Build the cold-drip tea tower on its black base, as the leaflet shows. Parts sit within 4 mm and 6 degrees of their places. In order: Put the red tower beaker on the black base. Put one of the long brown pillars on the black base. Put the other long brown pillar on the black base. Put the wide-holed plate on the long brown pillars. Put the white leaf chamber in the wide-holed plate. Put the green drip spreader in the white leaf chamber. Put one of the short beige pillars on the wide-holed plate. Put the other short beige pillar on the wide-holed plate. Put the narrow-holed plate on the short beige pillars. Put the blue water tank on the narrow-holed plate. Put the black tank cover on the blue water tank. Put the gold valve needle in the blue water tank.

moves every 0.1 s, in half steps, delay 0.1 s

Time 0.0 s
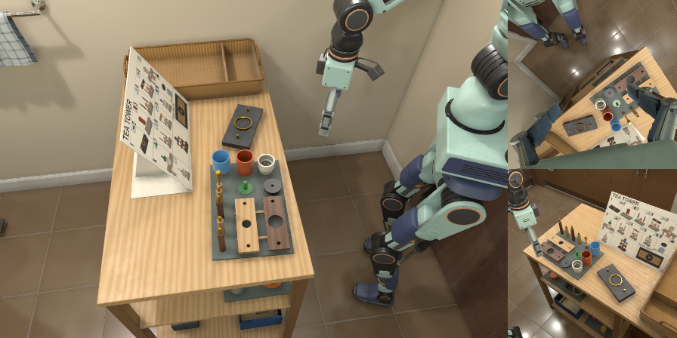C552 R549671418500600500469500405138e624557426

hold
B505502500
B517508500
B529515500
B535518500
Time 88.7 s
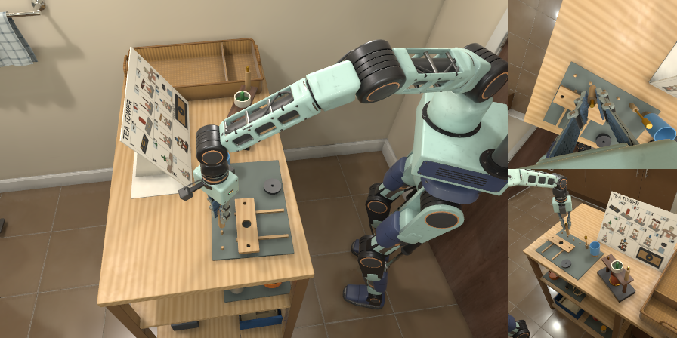C552 R477720376500600500424500565018e556612388

R511456597
R510460599
R508462600
R510462599
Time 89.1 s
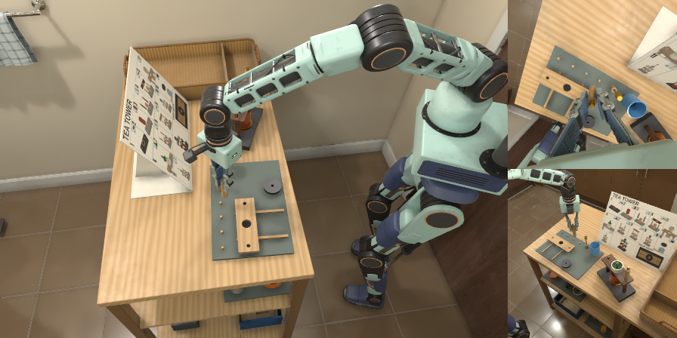C552 R479710396500600500424500565018e558600397

R510464599
R511464601
R511466601
R511466601
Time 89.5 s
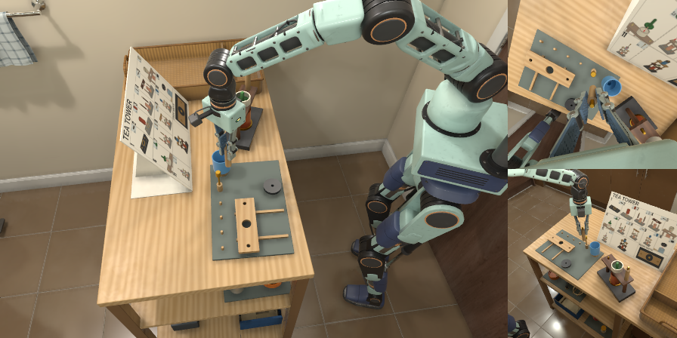C552 R481702418500600500424500565018e560593407

R509466602
R511466601
R510470599
R509474597
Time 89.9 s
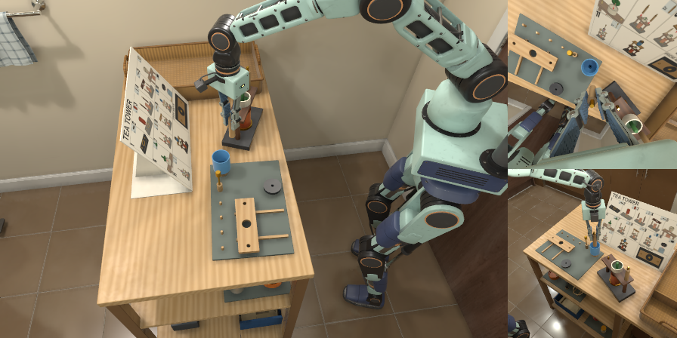C552 R483695441500600500424500565018e561589418

R509484587
R507494575
R506506548
R501512527
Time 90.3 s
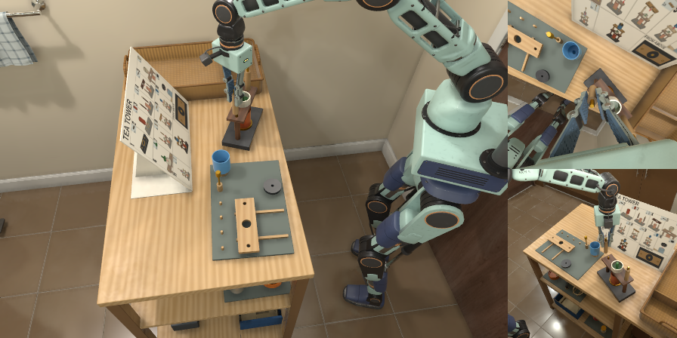C552 R485691460500600499424500565018e561588428

R499510511
hold
hold
hold
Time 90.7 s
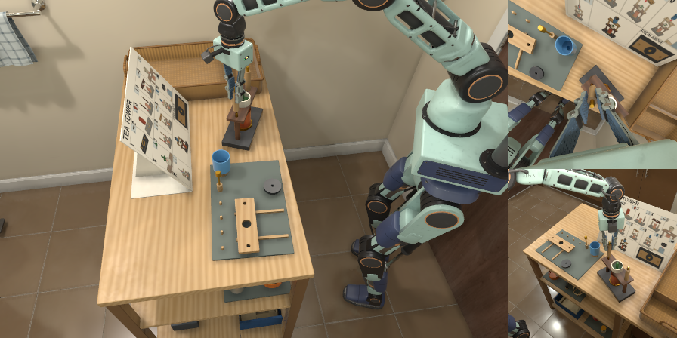C552 R486693463500600500424500565018e560590429

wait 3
R501500498
R501504496
R499506496
R499506496
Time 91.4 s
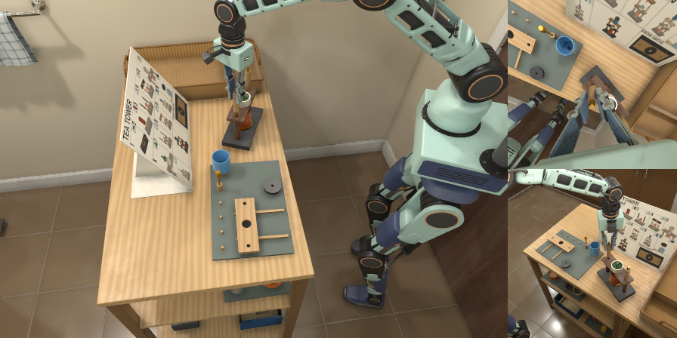C552 R486693463500600500424500565018e560590429

R499506496
R499508498
R500510500
R500508500
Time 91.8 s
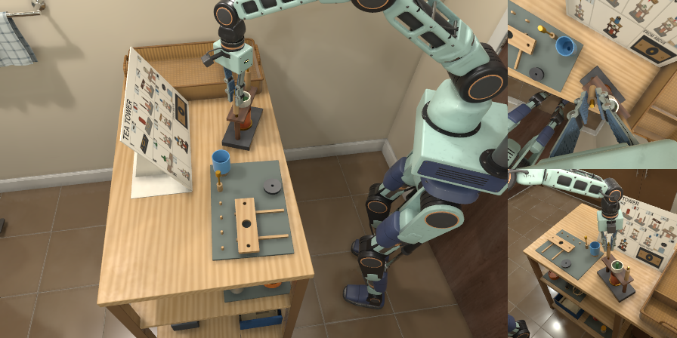C552 R485695462500600500424500565018e559590429

R500508500
R500510500
R500512500
R500512500
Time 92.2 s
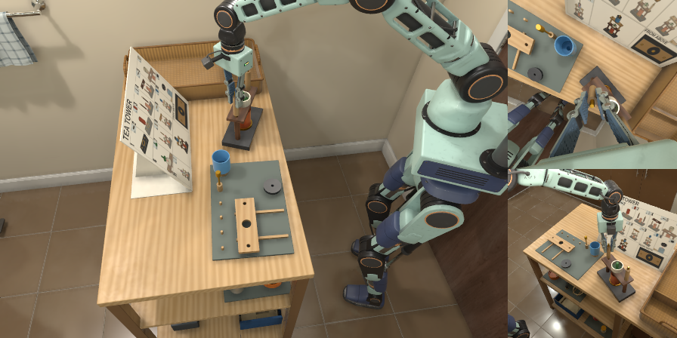C552 R485697462500600500424500565018e559591429

R500510500
R500508500
R500506500
R500504500
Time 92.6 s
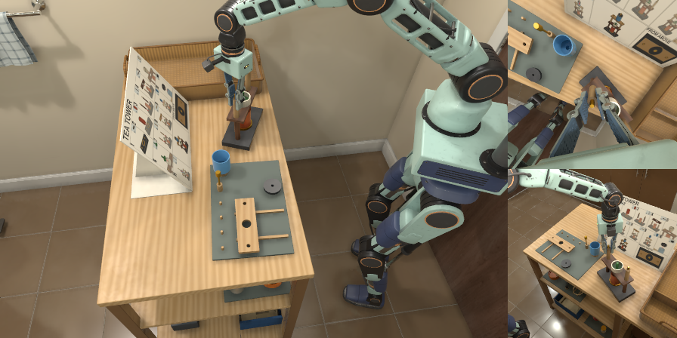C552 R485699462500600500424500565018e558592429

R500504500
R500506500
R500500500
hold
hold
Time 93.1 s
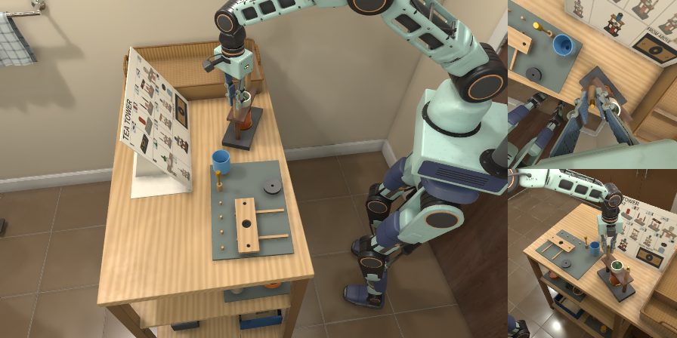C552 R486699462500600500424500565018e558592429

hold
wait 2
R500500500500500500513
hold
hold
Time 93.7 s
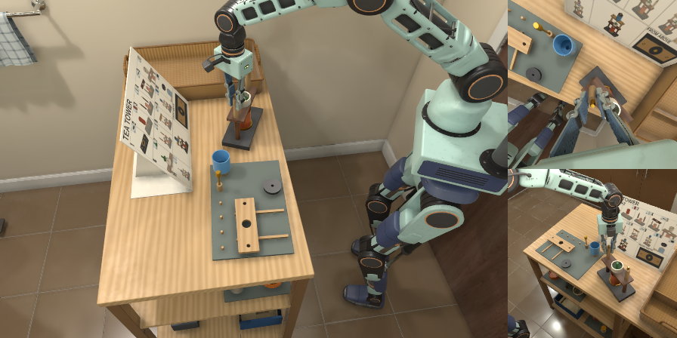C552 R486699462500600500424500565024e558592429

hold
hold
hold
R500484500
R500466500
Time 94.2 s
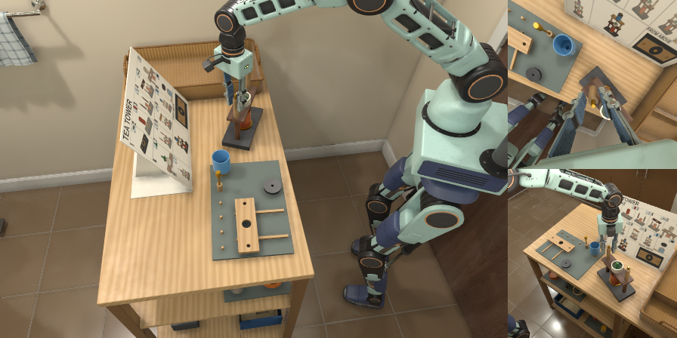C552 R486699462500600500424500565031e558592429

R500444500
R501430498
R502434487500496500500
R504456472500492500500
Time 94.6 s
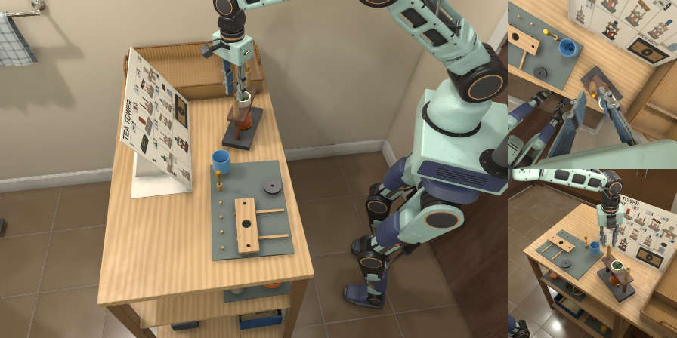C552 R486686462500600500424500565031e561587429

R505488446499488498500
R505516426499484498540
R507538417500482500540
R508548414500478500540
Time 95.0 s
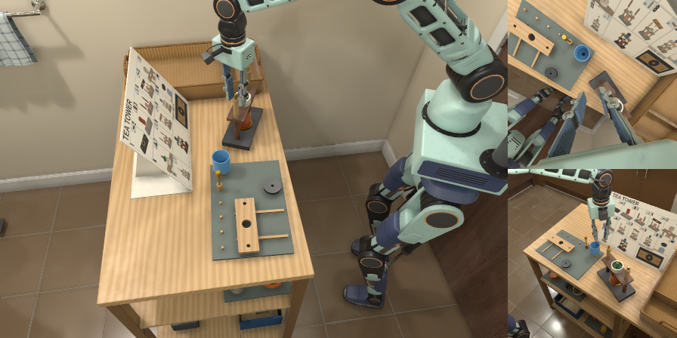C552 R487685449500600500418500557034e564584424

R510552414500476500539
R508552412500474500500
R508552412500474500500
R508554414500474500500
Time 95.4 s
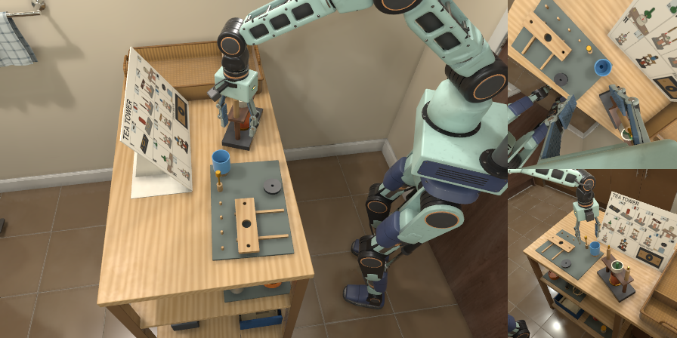C552 R489696430500600500409500541078e565584416

R510554414500474500500
R508552414500474500500
R508550414500474500500
R510554414498474501500
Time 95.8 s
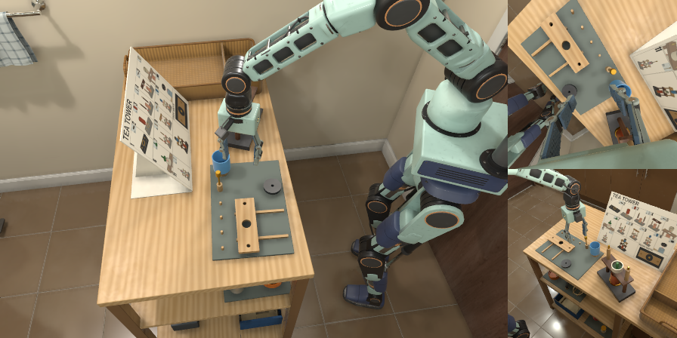C552 R491708411500600501402500522078e564587408

R509552416498476501500
R509552416500476500500
R507552417500478500500
R508552419498480501500
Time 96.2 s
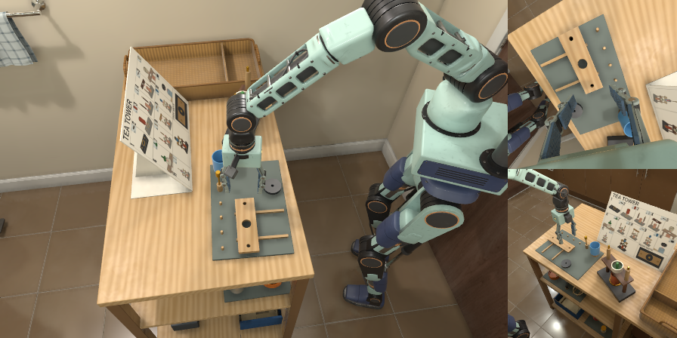C552 R493720393500600500400500503078e562593400

R507546431498486501500
R505540446500490500500
R504530463500494500500
R503522480
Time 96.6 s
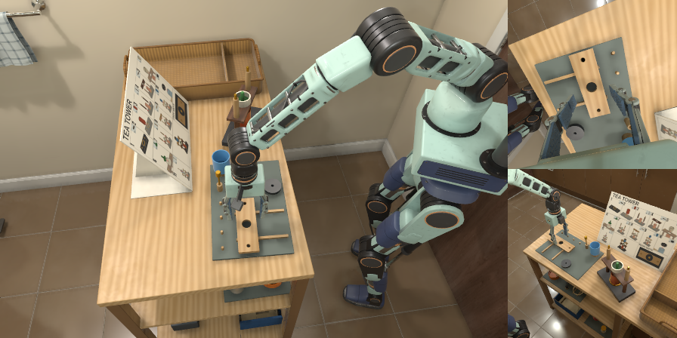C552 R495729379501600500400501493078e560601392

R500512494499498502500
R499506498
hold
hold
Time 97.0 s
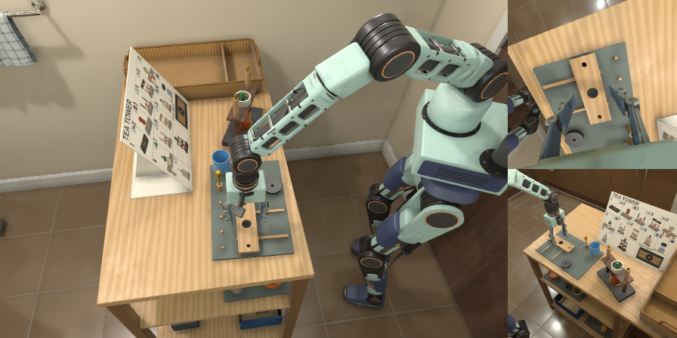C552 R495732377500600500400500492078e559603391

R501508502
R499518504
R500526506
R499528504
R501524502
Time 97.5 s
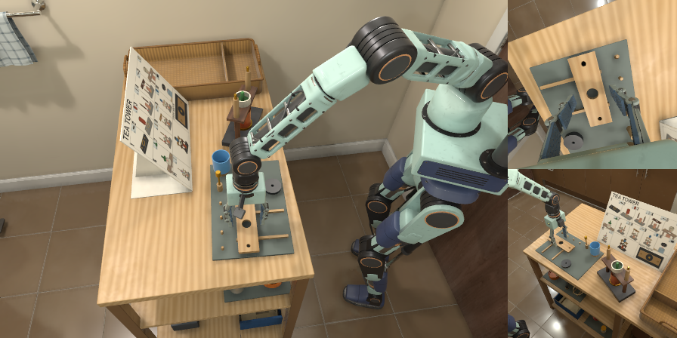C552 R495735378500600500400500492078e558605391

R500516500
R500508500
hold
R500500500500500500473
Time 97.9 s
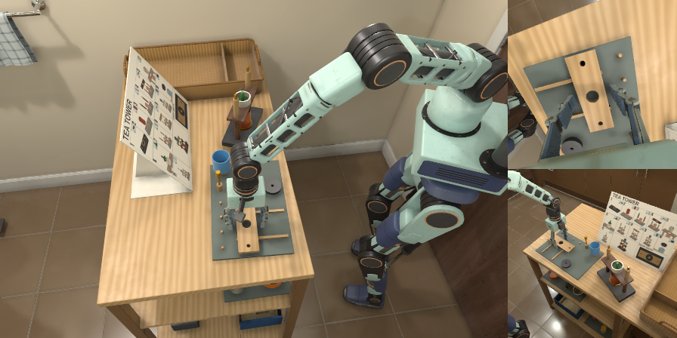C552 R495739378500600500400500492078e557608391

hold
hold
hold
hold
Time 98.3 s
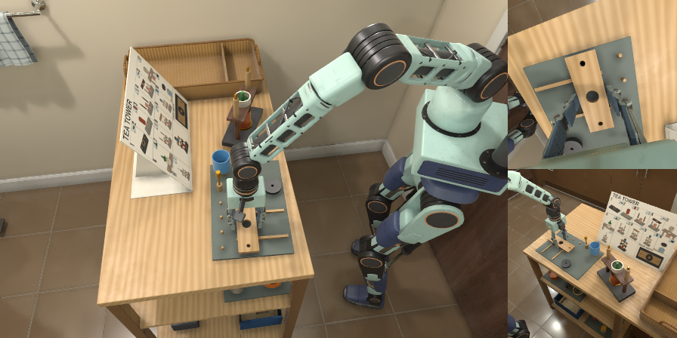C552 R495739378500600500400500492057e557608391

hold
R500500500500500500493
R500500500500500500504
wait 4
R501482502
R501462504
R506440513500502500500
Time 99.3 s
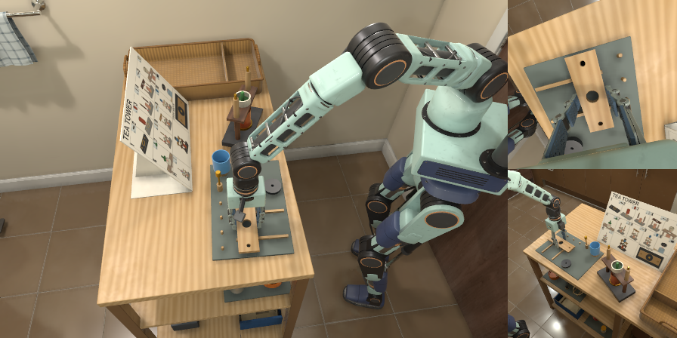C552 R495738378500600500400500492057e557607391

R510428526499504498500
R515422544499506498500
R519424559500506500500
R524430570502506499500
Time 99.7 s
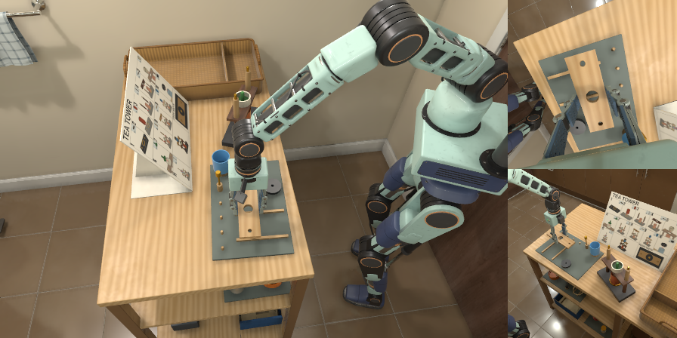C552 R497723384500600500400500495057e562595395

R523436581501508498500
R519442588501508498500
R516448591499508498500
R513450594499510498500
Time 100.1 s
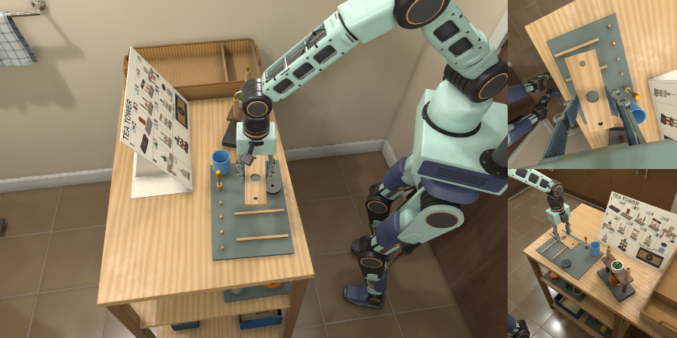C552 R501709401499600500400499500057e569582404

R509454595502510499500
R501454598502510499500
R497454599502510499500
R491456598500510500500
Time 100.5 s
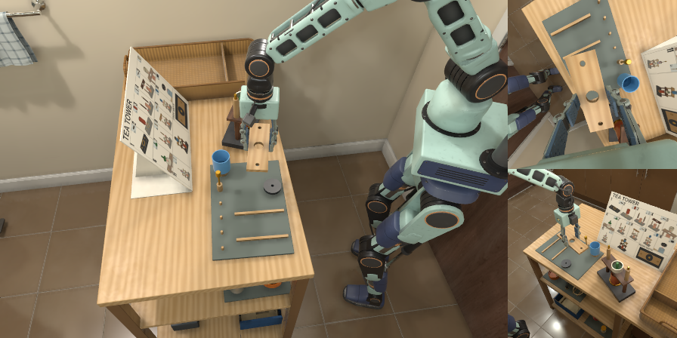C552 R503698422500600500400500507057e574576414

R484456596500508500500
R479456593502508499500
R473456593502510499500
R469458592500510500500
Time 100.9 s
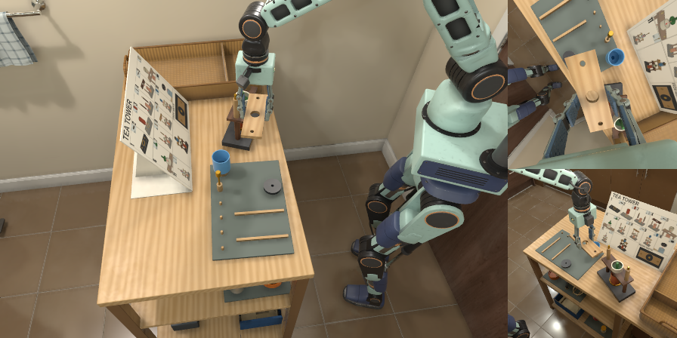C552 R500688443500600500401500514057e574575422

R464460590500508500500
R458464591500508500500
R451470589501508502500
R448482586501506502500
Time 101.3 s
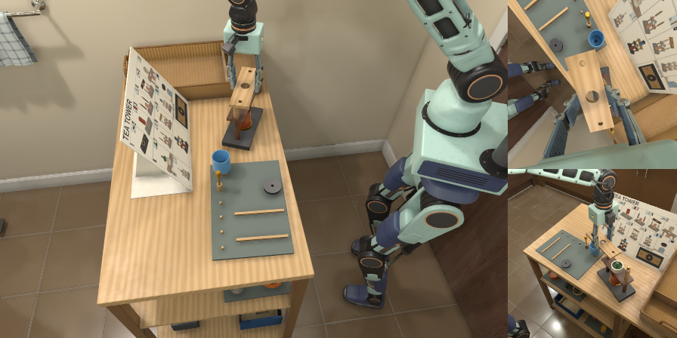C552 R492679463501600499402501521057e568580431

R448494578502506501500
R455514561502506501500
R466528541
R479530523501502502500
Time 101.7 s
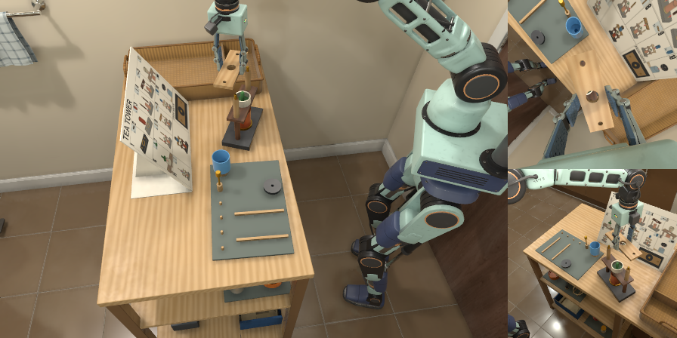C552 R481678480501600500403501525057e559593442

R490526509
R496516501
hold
hold
